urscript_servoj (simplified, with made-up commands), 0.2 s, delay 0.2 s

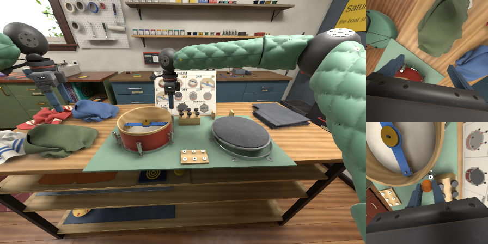R joints 115 20 -102 97 -68 85 -19, 734 75 155, 0 0 -100, 100 4 0, 25. L joints 117 77 -92 114 106 -109 -20, 601 495 220, 0 0 -100, 87 50 -1, 110. Torso joints 481. Base. Head 1 32. Camera 150 7 421, 84 1 -54, 2 -100 0
right: servoj([2.0006, 0.3545, -1.7760, 1.6895, -1.1829, 1.4790, -0.3320])
right: rq_move(197)
left: servoj([2.0434, 1.3509, -1.6084, 1.9975, 1.8477, -1.9051, -0.3551])
left: rq_move(0)
set_torso([0.481])
set_base([0.000, 0.000, 0.0000])
set_head([0.0172, 0.5575])

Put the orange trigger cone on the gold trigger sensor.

right: servoj([2.0113, 0.2227, -1.7457, 1.6893, -1.1557, 1.4490, -0.2128])
right: rq_move(203)
left: servoj([2.0437, 1.3496, -1.6082, 1.9978, 1.8481, -1.9053, -0.3538])
set_base([0.000, 0.000, 0.0005])
set_head([0.0202, 0.5574])
